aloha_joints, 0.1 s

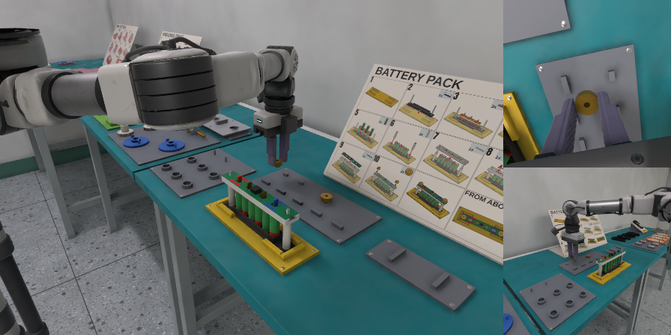R joints 69 98 -93 105 -83 85 -57, 714 -145 63, 0 0 -100, 100 3 0, 25. Torso joints 586. Base. Camera 230 -702 409, 53 72 -45, 80 -59 -1
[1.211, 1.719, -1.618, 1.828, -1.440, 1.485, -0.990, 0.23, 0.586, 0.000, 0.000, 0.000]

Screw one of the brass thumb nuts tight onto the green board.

[1.278, 1.729, -1.579, 1.904, -1.424, 1.509, -1.248, 0.17, 0.586, 0.000, 0.000, 0.000]
